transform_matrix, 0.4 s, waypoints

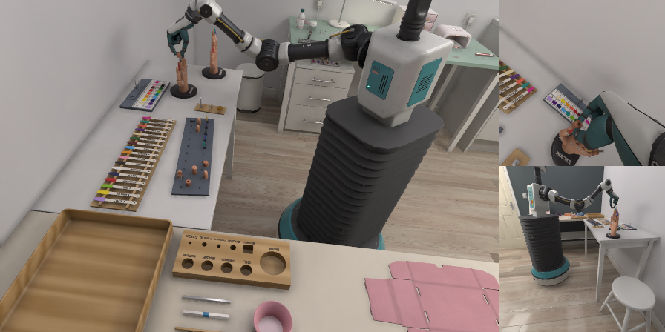R 551 -614 1004, 0 0 -100, 85 -52 0, 5, tips 15 33 124, 16 59 125, 7 46 63, -10 42 56, -22 41 51. Base. Camera 996 559 1516, -44 -60 -66, -85 53 8
matrix: 0.523 0.853 -0.001 0.551 0.853 -0.523 0.000 -0.614 0.000 -0.001 -1.000 1.004; gripper: 0.005; thumb: 0.015 0.033 0.124; index: 0.016 0.059 0.125; middle: 0.007 0.046 0.063; ring: -0.010 0.042 0.056; little: -0.022 0.041 0.051
base: 0.000 0.000 0.000

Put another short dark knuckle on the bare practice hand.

matrix: 0.521 0.854 0.002 0.531 0.854 -0.521 -0.006 -0.662 -0.004 0.005 -1.000 1.000; gripper: 0.000; thumb: 0.016 0.045 0.120; index: 0.017 0.048 0.121; middle: 0.007 0.045 0.064; ring: -0.011 0.042 0.056; little: -0.021 0.041 0.051
